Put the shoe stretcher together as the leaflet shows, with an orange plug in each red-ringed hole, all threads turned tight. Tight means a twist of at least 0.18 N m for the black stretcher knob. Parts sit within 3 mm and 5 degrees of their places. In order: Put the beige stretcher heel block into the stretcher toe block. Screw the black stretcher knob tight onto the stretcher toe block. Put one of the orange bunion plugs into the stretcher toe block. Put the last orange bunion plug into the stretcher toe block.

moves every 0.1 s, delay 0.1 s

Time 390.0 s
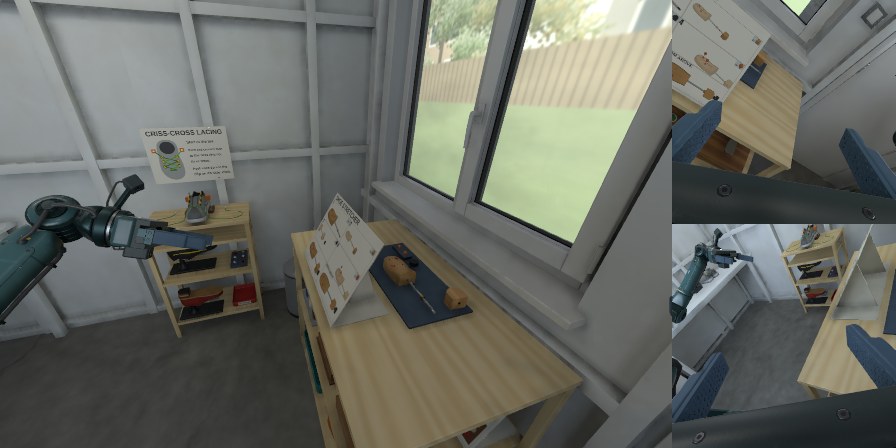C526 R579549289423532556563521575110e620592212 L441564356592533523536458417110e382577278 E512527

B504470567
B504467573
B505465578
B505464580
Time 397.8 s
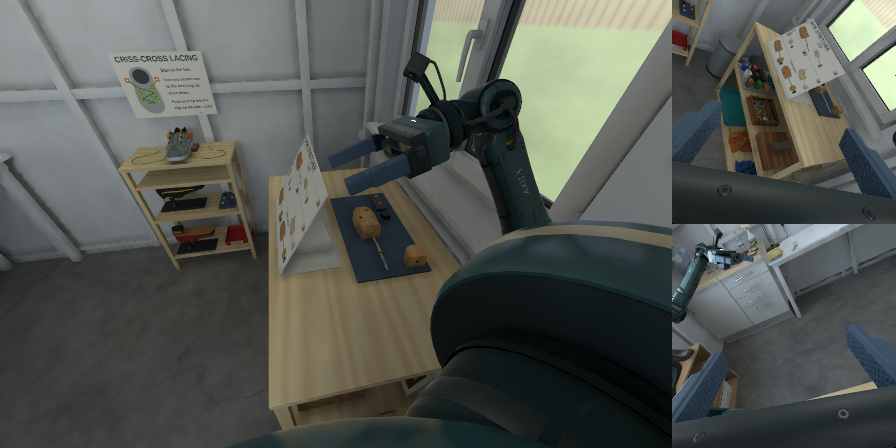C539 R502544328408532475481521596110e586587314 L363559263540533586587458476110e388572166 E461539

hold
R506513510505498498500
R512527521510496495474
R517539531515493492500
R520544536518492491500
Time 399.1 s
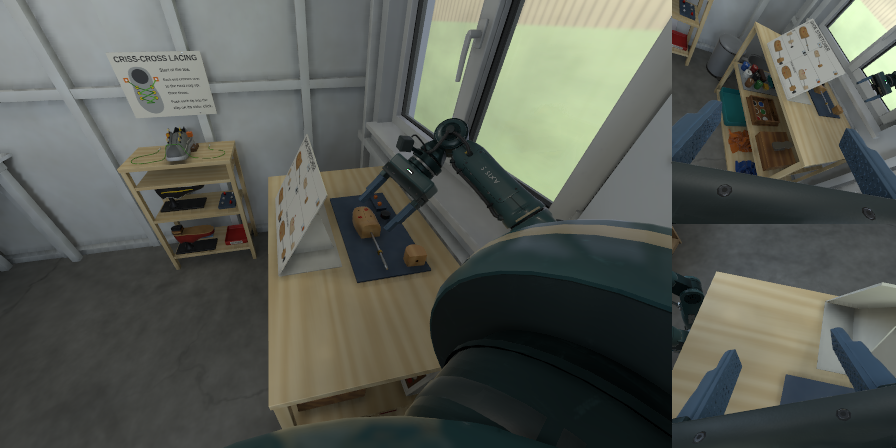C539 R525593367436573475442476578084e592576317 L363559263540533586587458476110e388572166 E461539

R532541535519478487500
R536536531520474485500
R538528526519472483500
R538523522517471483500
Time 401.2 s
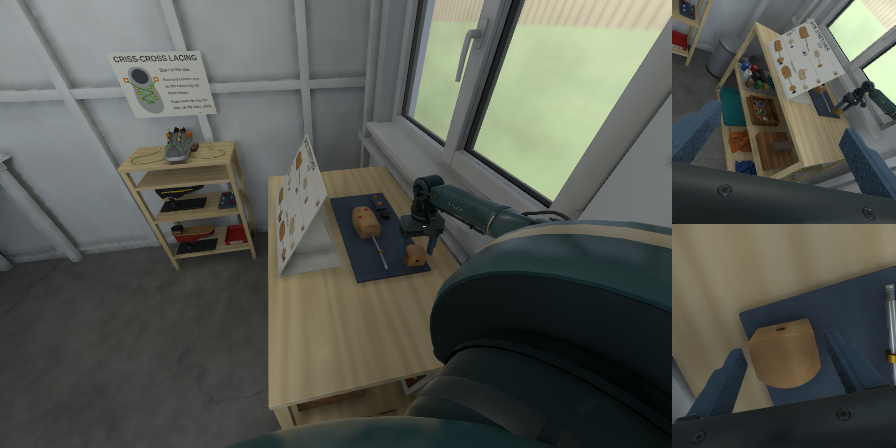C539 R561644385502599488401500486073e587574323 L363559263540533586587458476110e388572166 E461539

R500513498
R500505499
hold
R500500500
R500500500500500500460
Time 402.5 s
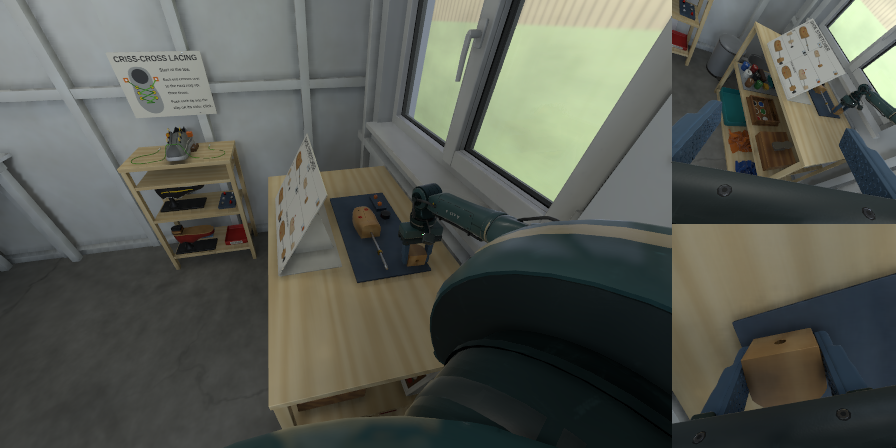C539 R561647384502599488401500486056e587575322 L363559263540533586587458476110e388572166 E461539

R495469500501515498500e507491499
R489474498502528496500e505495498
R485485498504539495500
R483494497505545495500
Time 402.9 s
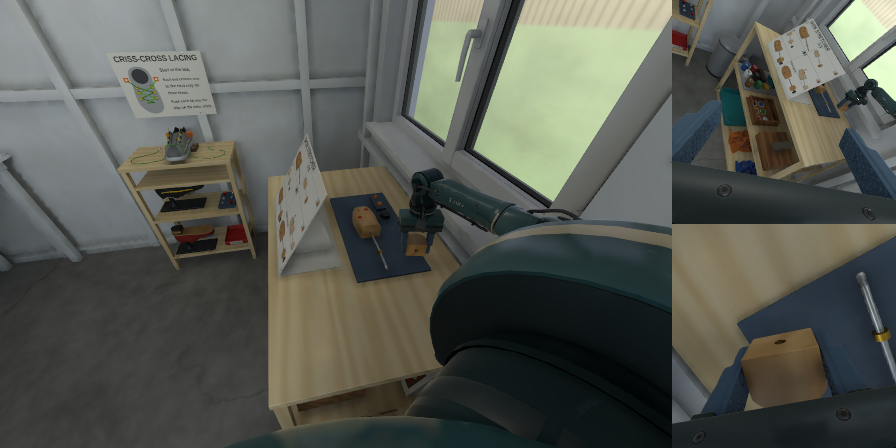C539 R558636384503599490401504513056e589573322 L363559263540533586587458476110e388572166 E461539

R482500496505549495500
R483500497506549496500e495512497
R483500497506549497500
R483500497506549497500
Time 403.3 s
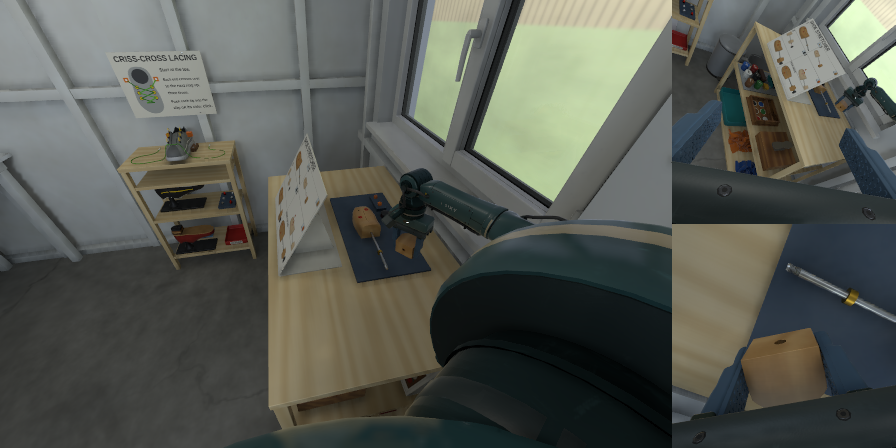C539 R551636383505600495432507573056e588576321 L363559263540533586587458476110e388572166 E461539

R483500497506548498500
R483500496507548499500e491516496
R486500492507549500500e494518491
R488501488507549501500e497517488
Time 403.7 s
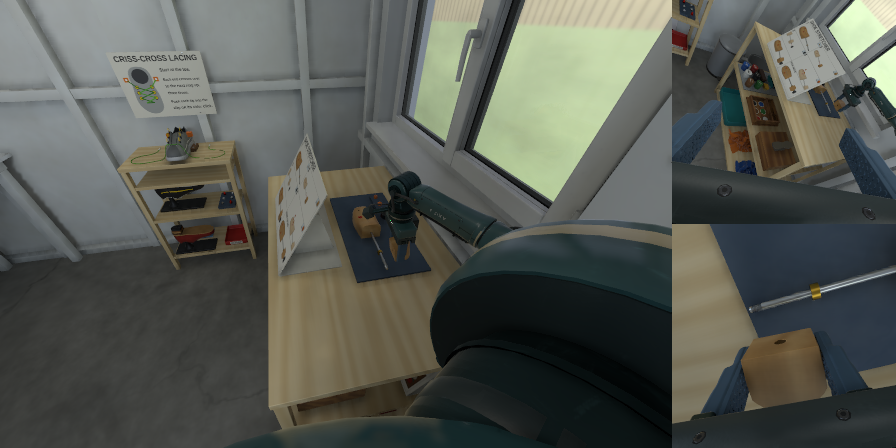C539 R544636381506600501495500600056e585581320 L363559263540533586587458476110e388572166 E461539

R492501484506548504500e502516484
R495501481506548506500e505518479
R497501479505548507500e505520475
R497501478505548507500e508513477
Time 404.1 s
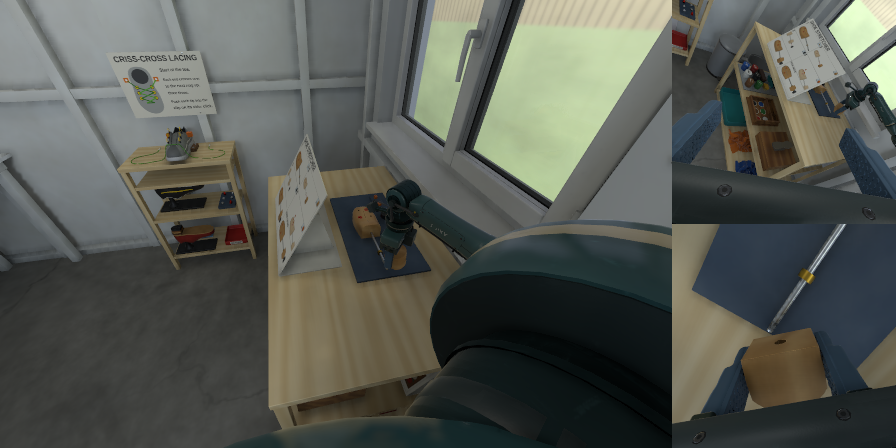C539 R541636374503600506561493579056e585589313 L363559263540533586587458476110e388572166 E461539

R496504479504547508500e507513476
R496510482503544508500
R498520491502530506500
R499527499501514503500
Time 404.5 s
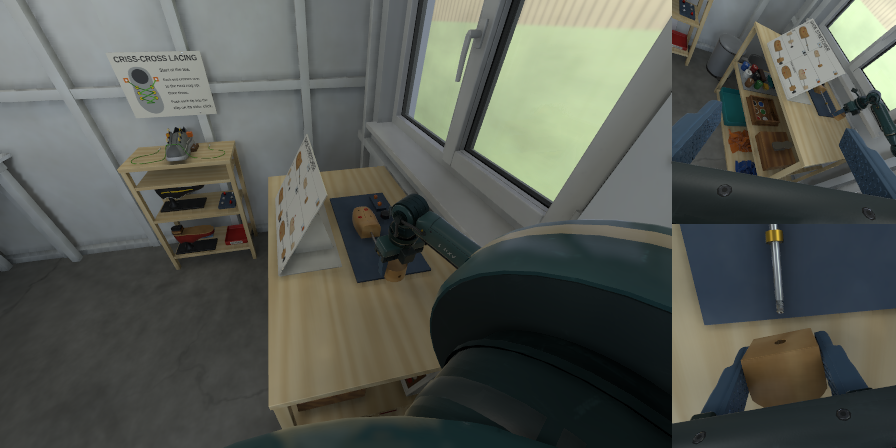C539 R540639366498599511596499527056e587595303 L363559263540533586587458476110e388572166 E461539

R499525502
R499516502
R500508501
hold
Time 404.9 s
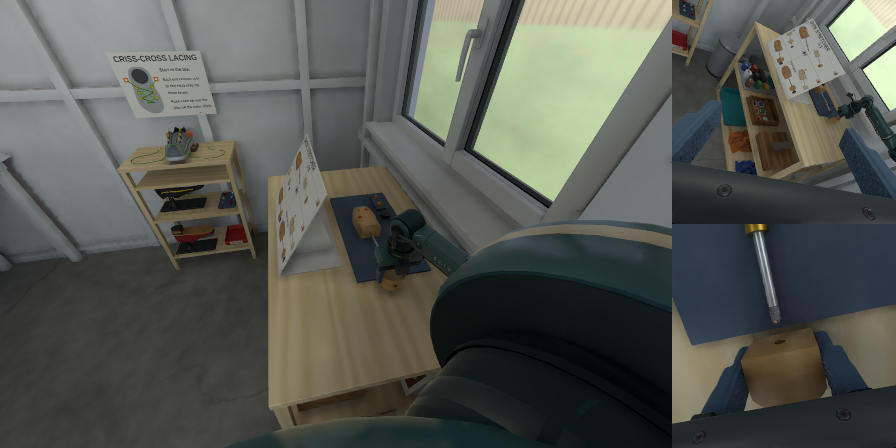C539 R539648367497599512598500521056e585599300 L363559263540533586587458476110e388572166 E461539

R500500500
hold
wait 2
R500500503500502500500
R499500505
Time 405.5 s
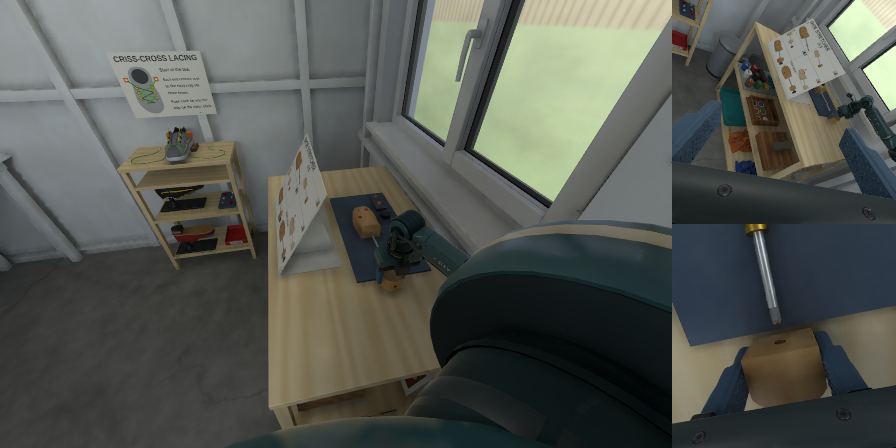C539 R539648367497599512598500521056e585599300 L363559263540533586587458476110e388572166 E461539

R499500506500502500500
R499501505
R499501505
R499502505
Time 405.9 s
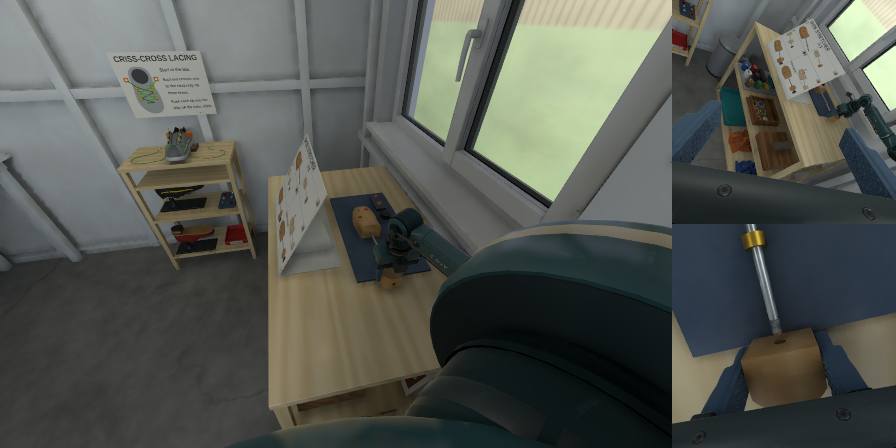C539 R539649369498599512598500519056e584599301 L363559263540533586587458476110e388572166 E461539

R498501507
R498501509
R498501514
R497501519
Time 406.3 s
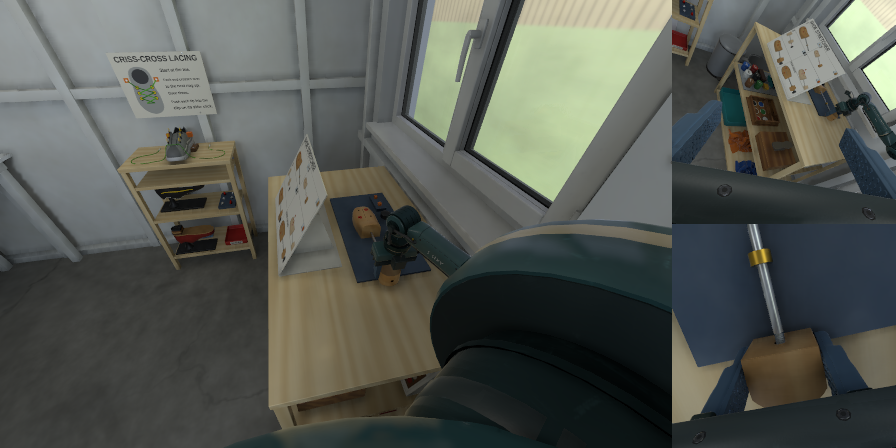C539 R538649373497599512598500519056e582599303 L363559263540533586587458476110e388572166 E461539

R496501522
R496501522
R496501520
R497502517e486500511
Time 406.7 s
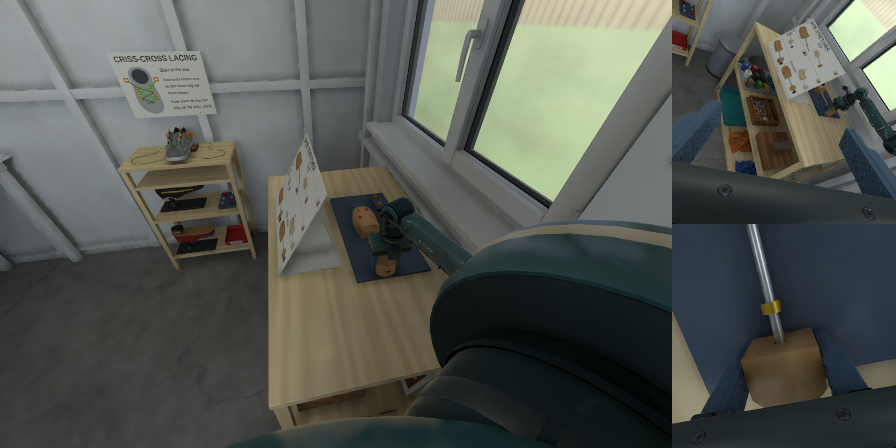C539 R537649381498599512598500519056e578598310 L363559263540533586587458476110e388572166 E461539

R497502513
R498502509500500500519
R499502506
hold
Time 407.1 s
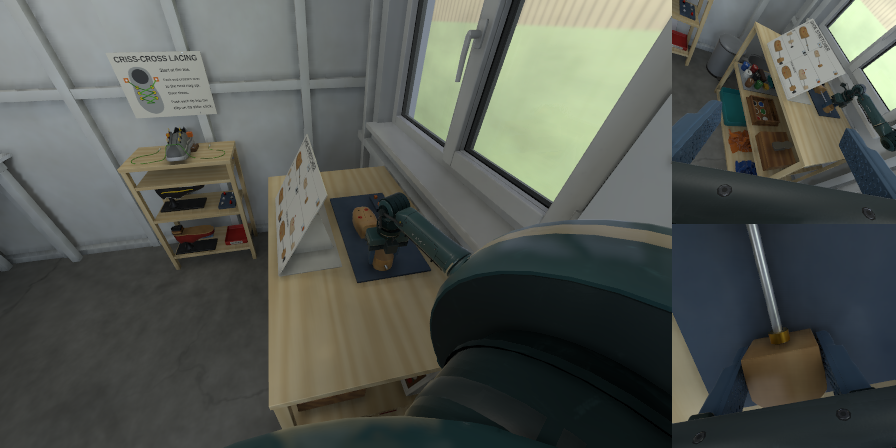C539 R536649386498599511598500519063e573597314 L363559263540533586587458476110e388572166 E461539

hold
hold
hold
R500485500
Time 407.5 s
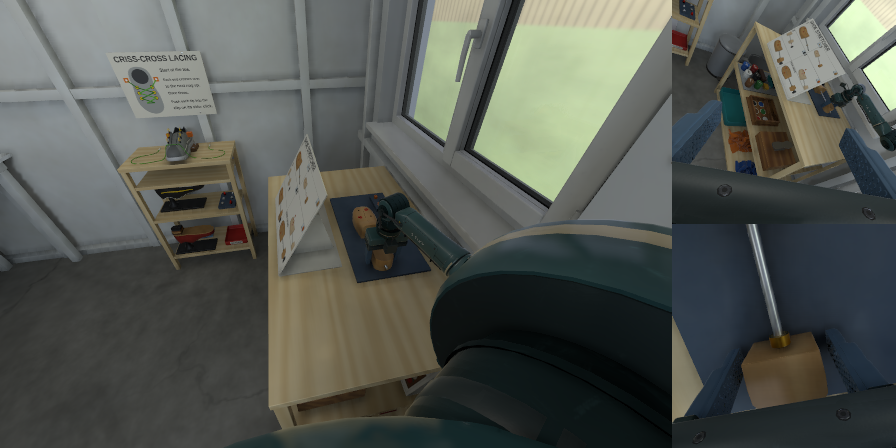C539 R536649386498599512598500519075e573597314 L363559263540533586587458476110e388572166 E461539

R500469501
R501457505502501500500
R502457511503502500475e509481514
R506461526506503500500e505479518
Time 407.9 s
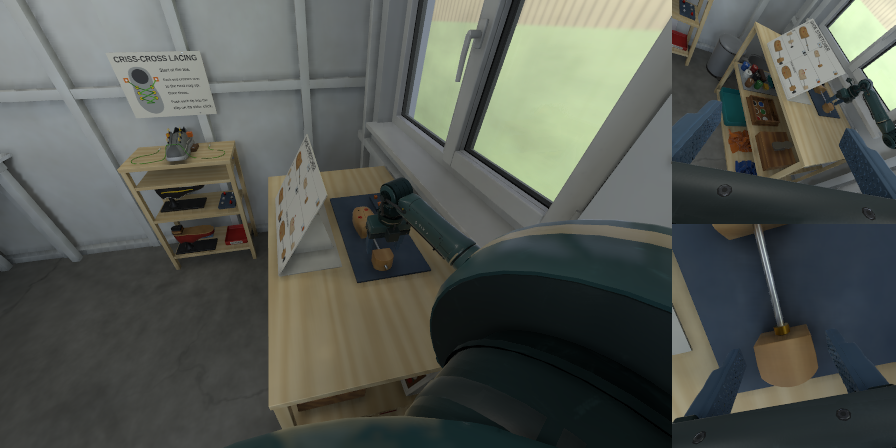C539 R536636388498599514598500518074e575595316 L363559263540533586587458476110e388572166 E461539

R509466541509505500500
R510471550512507500500
R511472554514507500500
R512473555514507501500
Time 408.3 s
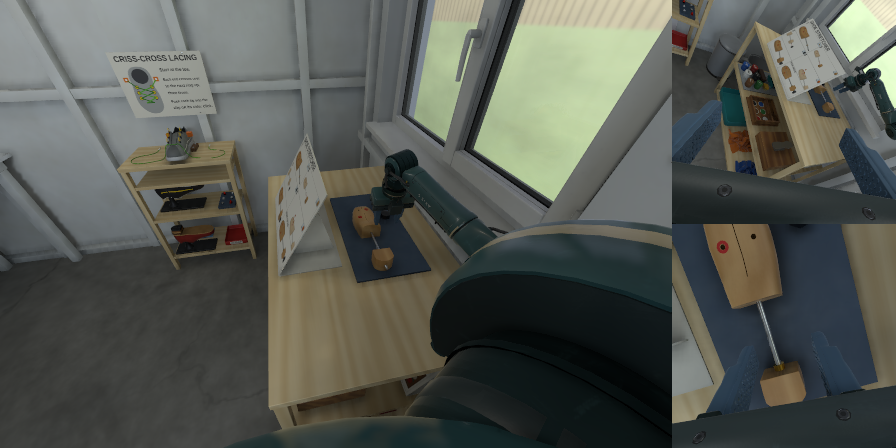C539 R539622405500596527599498510050e574586324 L363559263540533586587458476110e388572166 E461539

R511473555514507501500
R511473554514507501500e486478519
R510474552514506502500e488475518
R510478543512505502500e490477515
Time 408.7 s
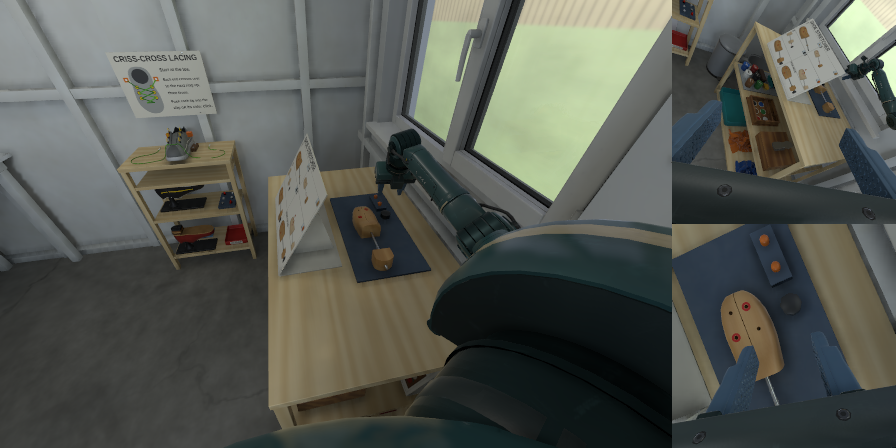C539 R544611427502589545600498500050e568579332 L363559263540533586587458476110e388572166 E461539

R506484532509504501500e491482511
R503491518
R501497506502501500500
hold
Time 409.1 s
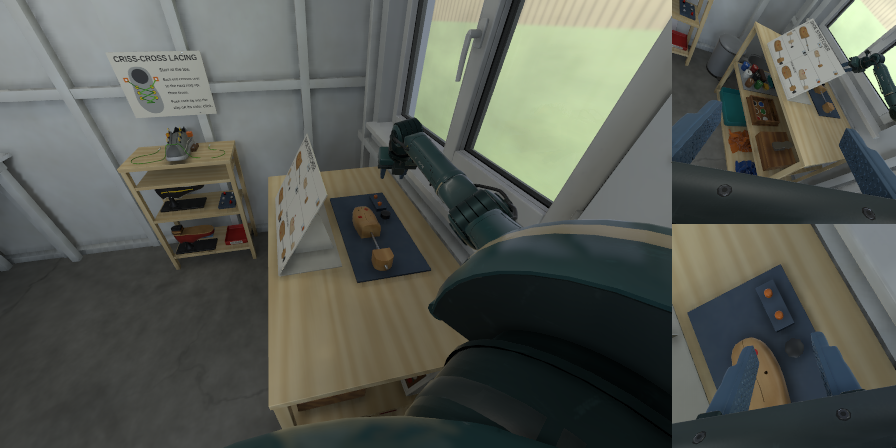C539 R547605439503584554600500495050e564571337 L363559263540533586587458476110e388572166 E461539

R500501500
hold
hold
hold
Re505495500
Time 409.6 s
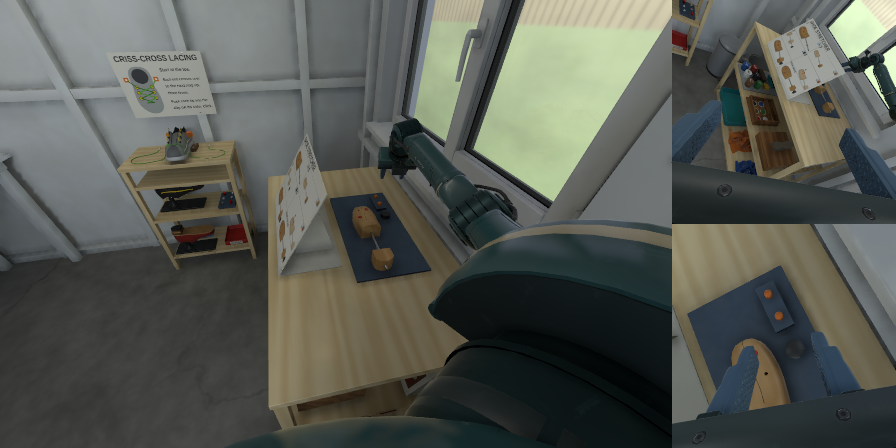C539 R547605439503584554600500495050e564571337 L363559263540533586587458476110e388572166 E461539

Re510489501
R500499500e512485501
R500499500e510486501
Re508487501
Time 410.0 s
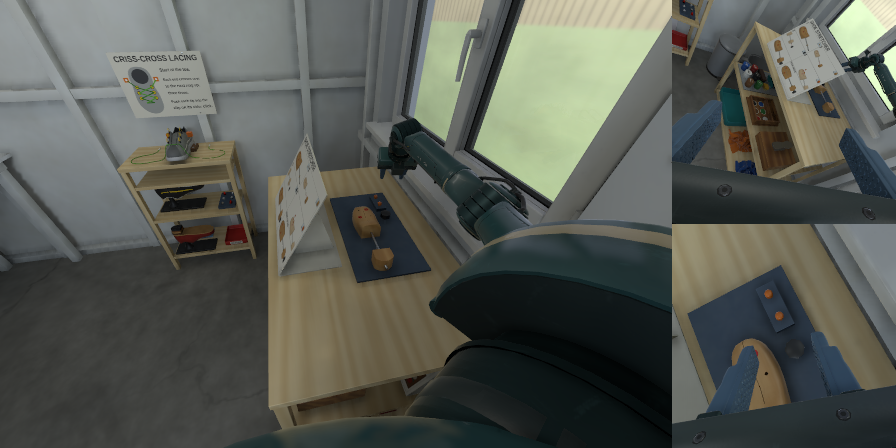C539 R546605439503584554600500495050e567567337 L363559263540533586587458476110e388572166 E461539

Re507487501
Re507486501
Re506486501
Re505487501
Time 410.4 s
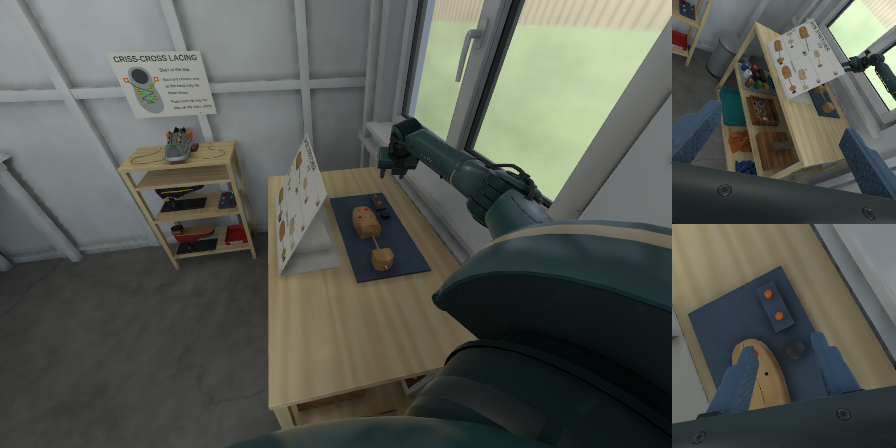C539 R547605439503584554600500495050e570561338 L363559263540533586587458476110e388572166 E461539

Re504487501
Re503488501
Re503487500
Re502487501
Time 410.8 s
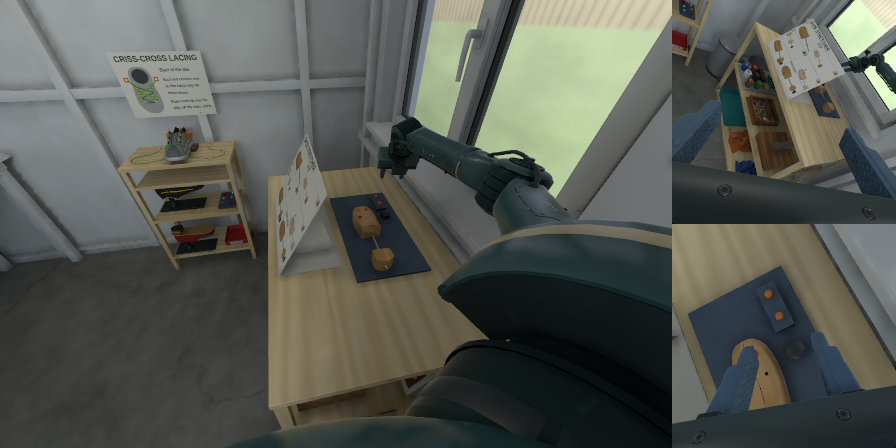C539 R547605439503584554600500495050e572556339 L363559263540533586587458476110e388572166 E461539

R499500500e501487501
Re501489500
hold
hold
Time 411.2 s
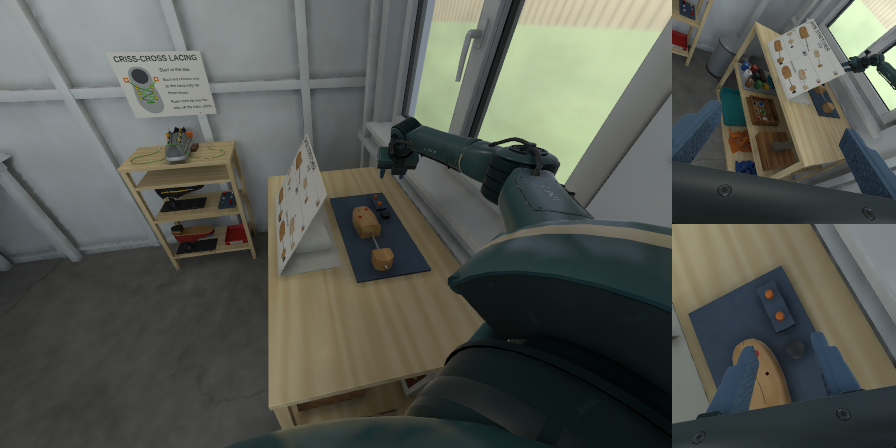C539 R546605439503584554600500495050e572551339 L363559263540533586587458476110e388572166 E461539

hold
R500501500 L500501500
R500505500e501504500 L500505500e500504500
R500511500e501511500 L500511500e500511500
R500518500e501519500 L500519500e500519500
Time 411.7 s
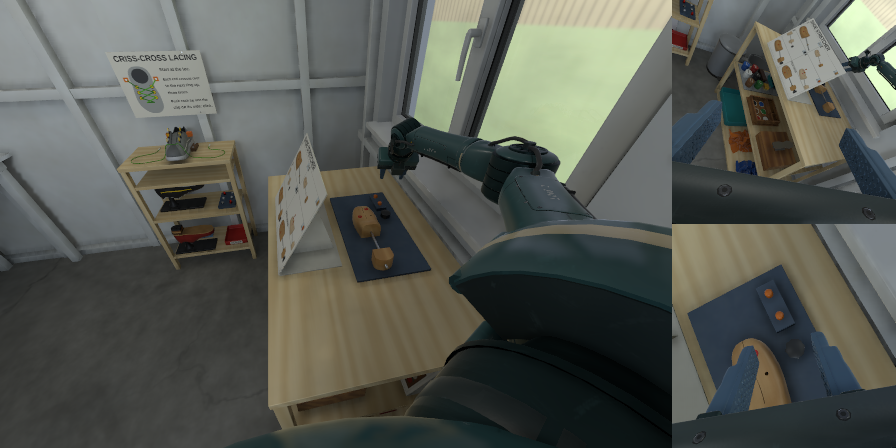C539 R546606439503584554600500495050e572550339 L363559263540533586587458476110e388572166 E461539

R500524501e501523500 L500524500e500523500
R500529500e500526500 L500529500e501526500
R500529500e500526500 L500529500e502526500
R500524500e501523500 L500524500e501523500
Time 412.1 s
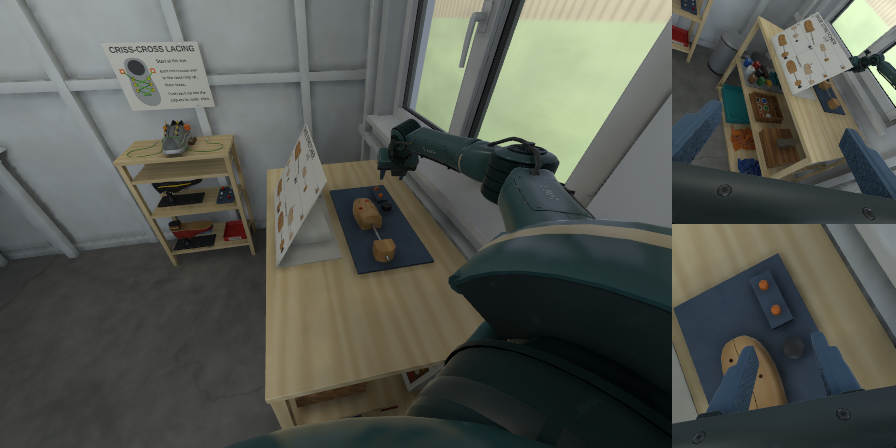C539 R547607439503584554600500495050e572550339 L363560263540533586587458476110e388571166 E461539

R500522501e501522500 L500522500e500522500
R500522501e501523500 L500522500e500522500
R500524500500500500500e501524500 L500524500e500523500
R500522500e502523499 L500522500e500523500
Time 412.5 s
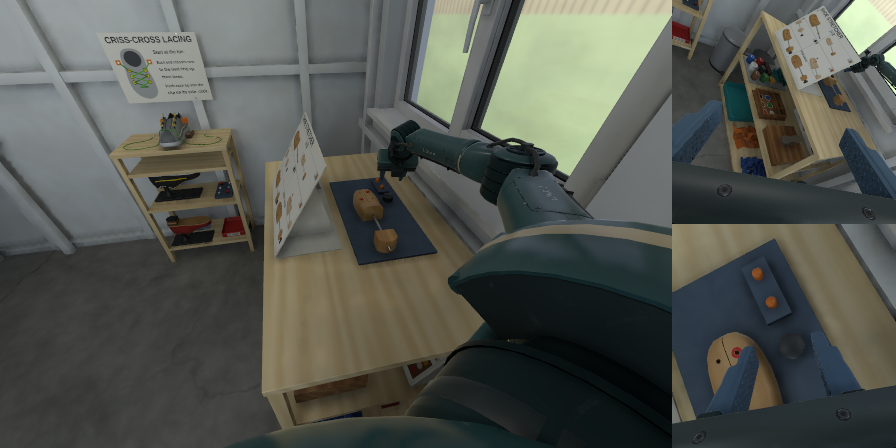C539 R546607439503584554600500495050e572551339 L363561263540533586587458476110e389573166 E461539

R500522500e501523499 L500523500e500523500
R500522500e501522500 L500522500e500523500
R500520500e501522500 L500520500e499522501
R500513500e502517499 L500513500e499517501
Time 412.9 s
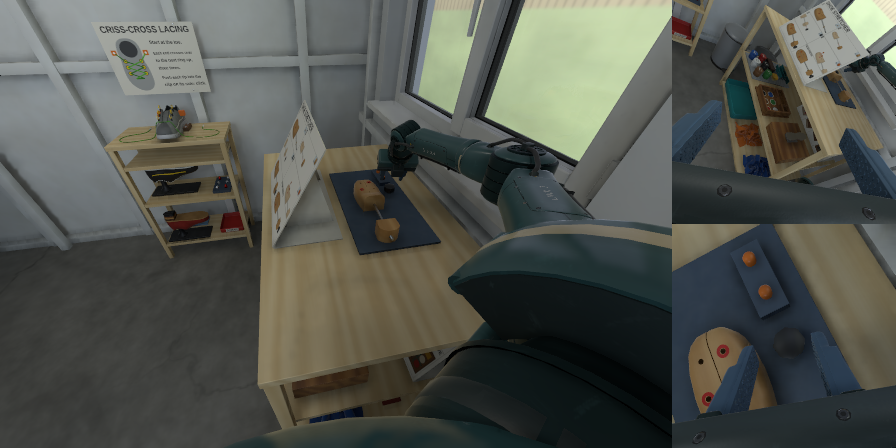C539 R546607439503584554600500495050e572550339 L363560263540533586587457476110e388572166 E461539

hold
hold
hold
hold
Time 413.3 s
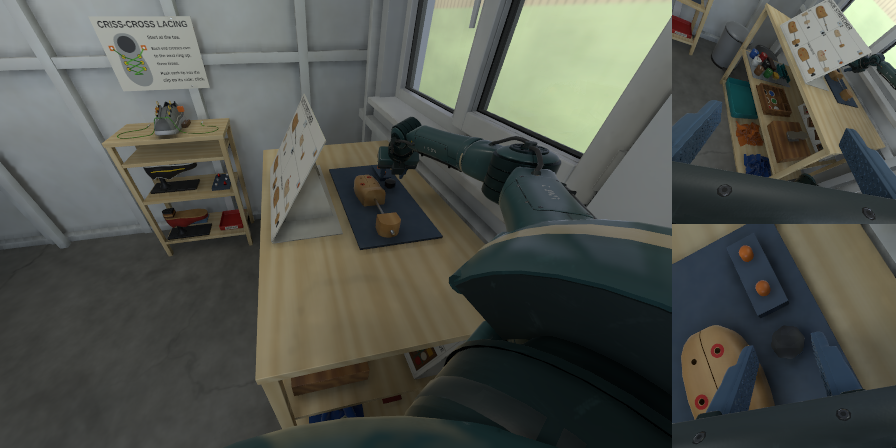C539 R547605439503584554600500495050e572551339 L363559263540533586587458476110e388572166 E461539

hold
R501505504501508500500
R502509507502516500497
R502512508502518500500
R503512507503516500500
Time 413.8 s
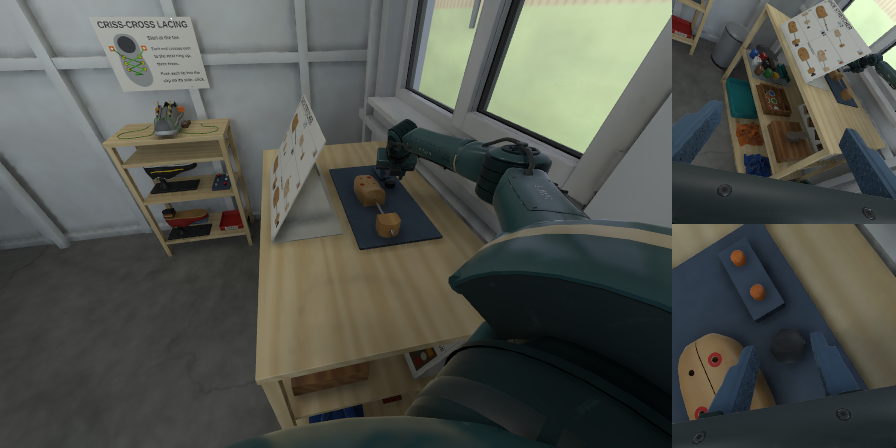C539 R547607440509583555599500484047e569552340 L363559263540533586587458476110e388572166 E461539

R502512504502510500500
R501512502
R501512501
R500511500
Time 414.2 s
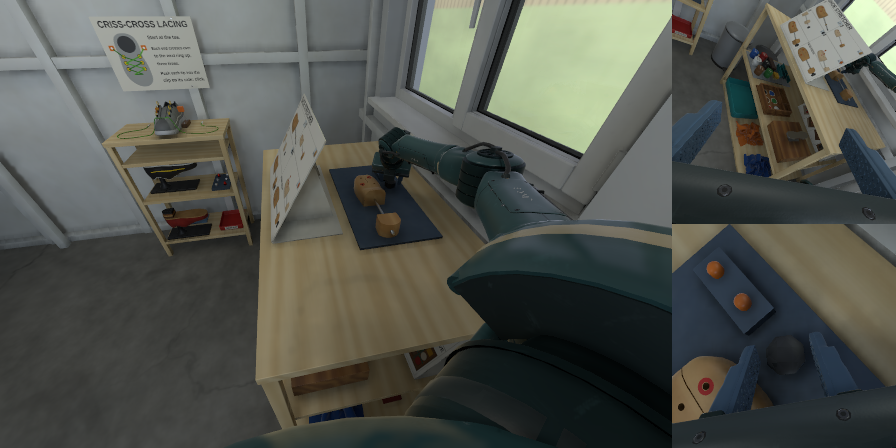C539 R548613442517582555595501469047e562555342 L363559263540533586587458476110e388572166 E461539

R500507500
hold
hold
hold
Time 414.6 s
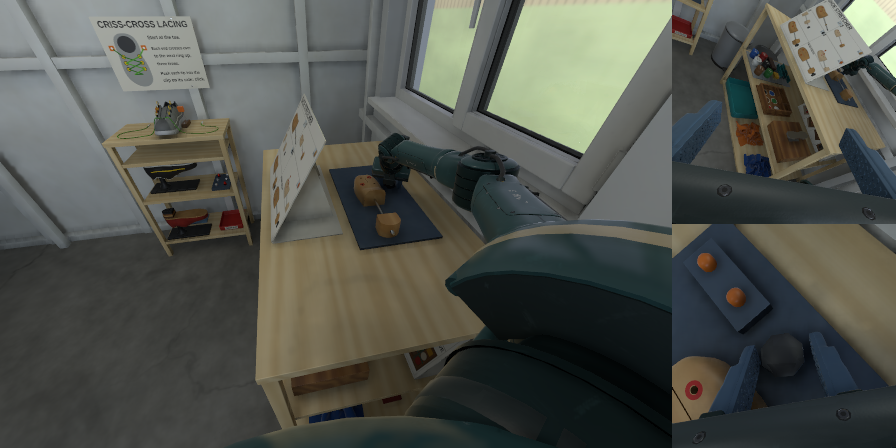C539 R548615442517582555595501469047e562555342 L363559263540533586587458476110e388572166 E461539

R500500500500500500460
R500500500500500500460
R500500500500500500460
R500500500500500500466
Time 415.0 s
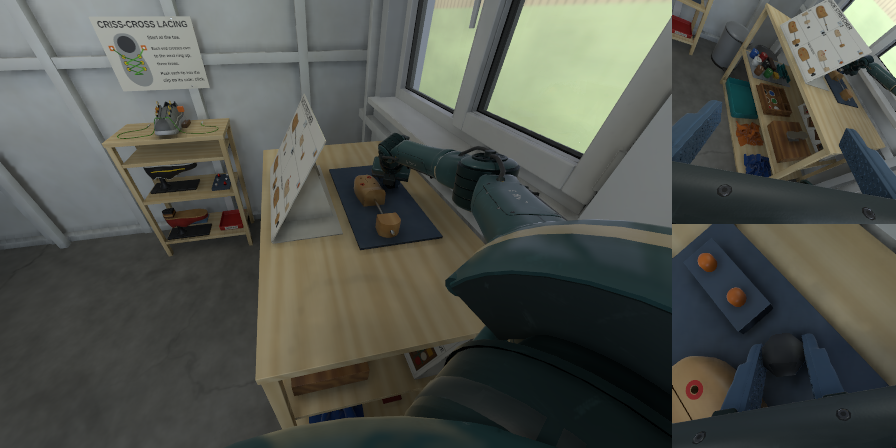C539 R548615442517582555595501469034e562555342 L363559263540533586587458476110e388572166 E461539

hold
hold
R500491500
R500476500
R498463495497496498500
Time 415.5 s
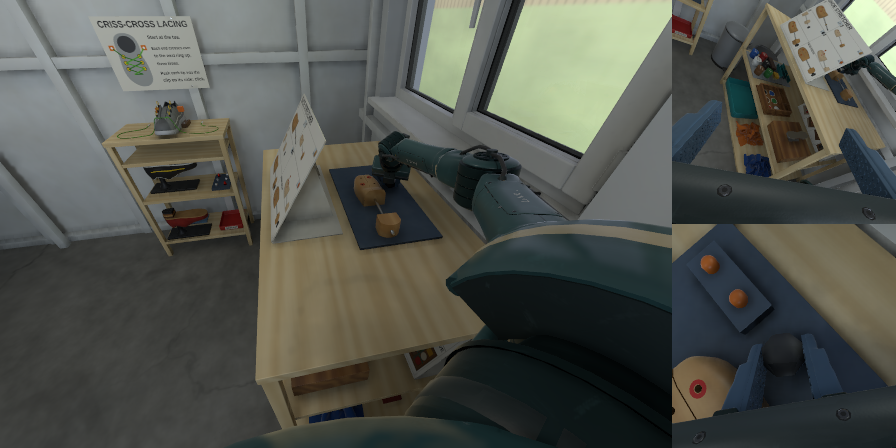C539 R548613442517582555595501469033e562555342 L363559263540533586587458476110e388572166 E461539

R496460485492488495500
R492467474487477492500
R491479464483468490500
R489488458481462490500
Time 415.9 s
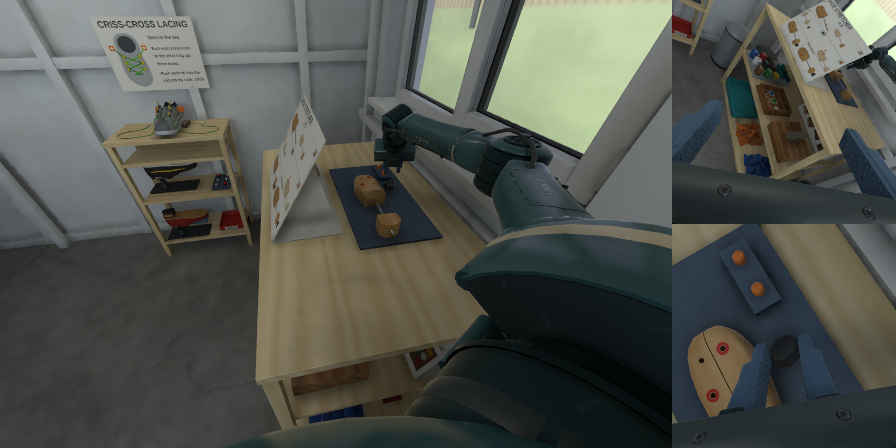C539 R545598435513587547599490492023e569548341 L363559263540533586587458476110e388572166 E461539

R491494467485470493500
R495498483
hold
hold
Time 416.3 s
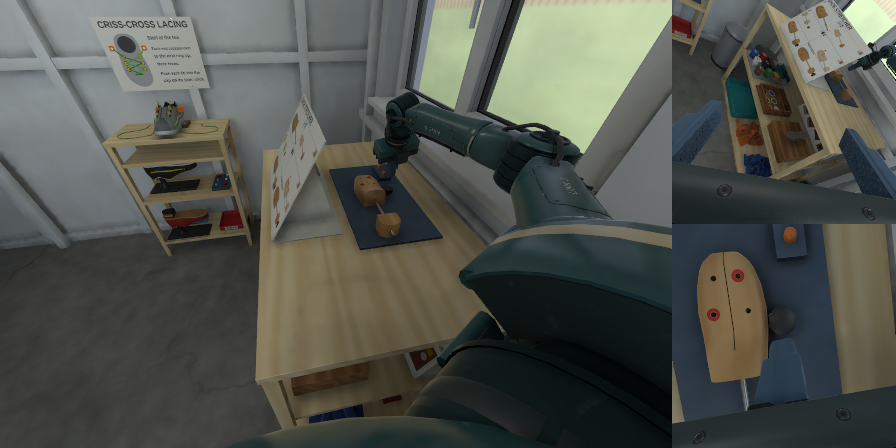C539 R543596424506593536595484527000e575546338 L363559263540533586587458476110e388572166 E461539

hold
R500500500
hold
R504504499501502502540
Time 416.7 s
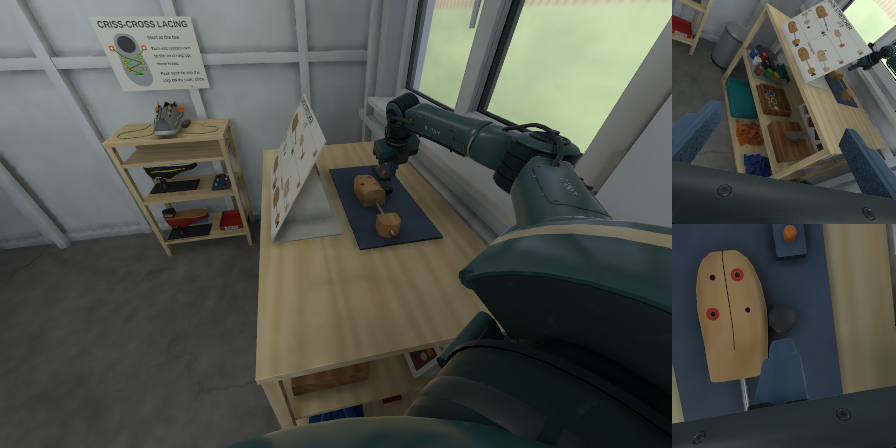C539 R543596424506593535595484526000e575546338 L363559263540533586587458476110e388572166 E461539

R513512498501506508540
R520520497501509511540
R520524498501510512536
R514527499501507509500
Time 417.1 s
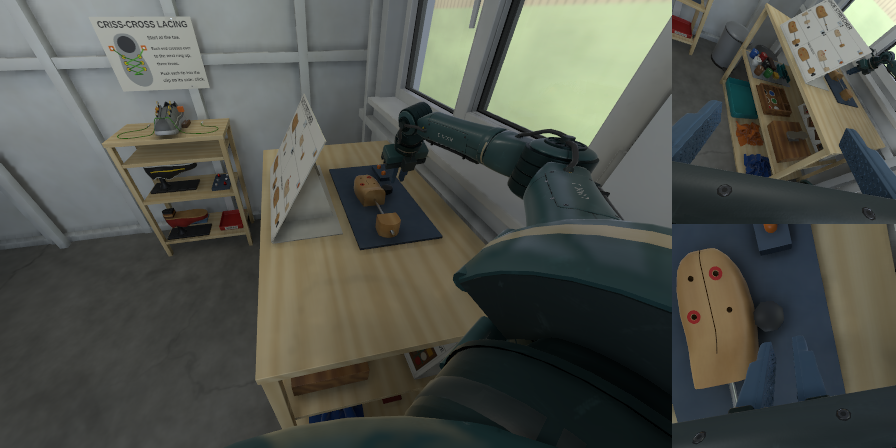C539 R548601423499593536598494518022e580547336 L363559263540533586587458476110e388572166 E461539

R508528501501504505500
R502525503
R499520503
R497514501
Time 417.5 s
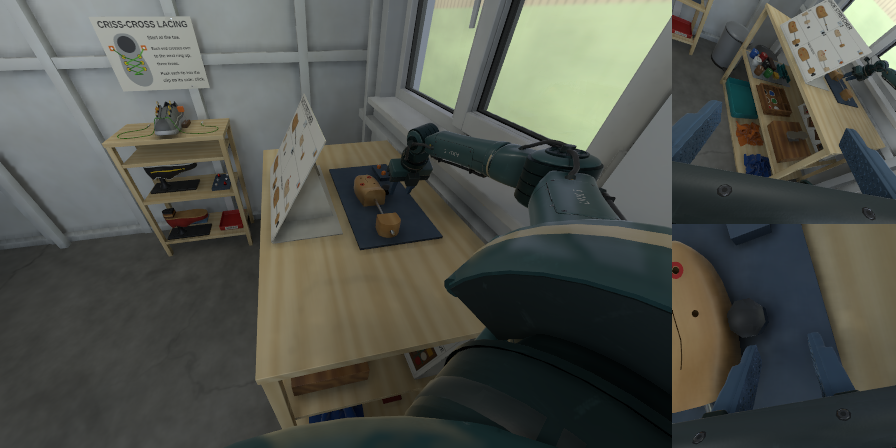C539 R551612424495593537599501512044e583550334 L363559263540533586587458476110e388572166 E461539

R494508500
R489504499
R487501498
R486500498
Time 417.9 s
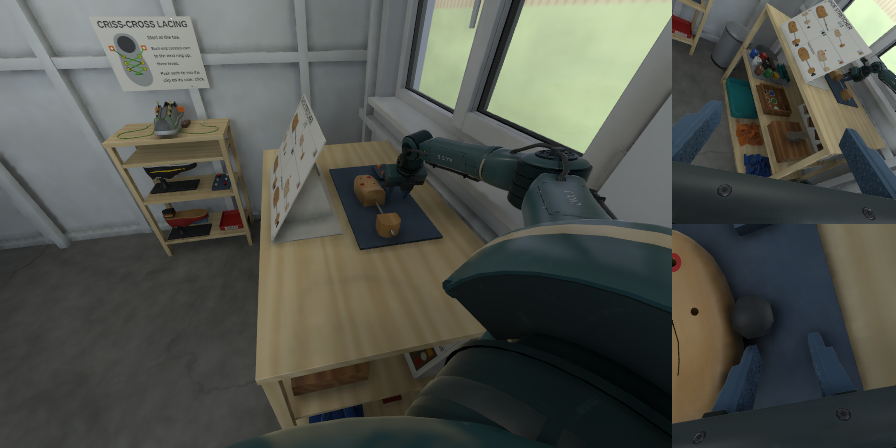C539 R548615423495593537599500512044e581551335 L363559263540533586587458476110e388572166 E461539

R486499499
R488500501
R496500505
R501500509
